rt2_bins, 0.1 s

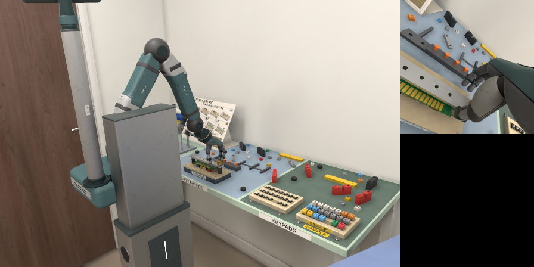R 10 -439 953, 0 0 -100, -15 -99 0, 45, tips 15 17 124, 24 77 125, 6 76 125. Base. Camera -987 507 1518, 72 -62 -30, -66 -74 -6

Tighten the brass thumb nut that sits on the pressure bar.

0 123 128 128 128 128 125 136 128 128 128 128 128 128 128 128 128 128 128 128
